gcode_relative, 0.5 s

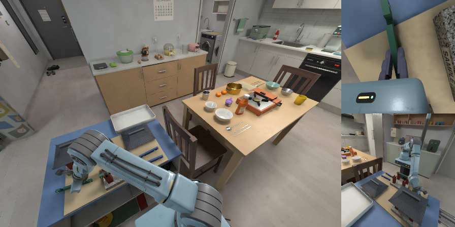R 544 465 29, 12 58 -81, 98 -20 0, 11. Base. Camera 13 141 810, 66 -39 -65, -51 -86 0

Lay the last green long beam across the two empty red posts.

G91 G1 X-0.2 Y-4.2 Z17.1 A0.0 B0.0 C0.3 S0.0
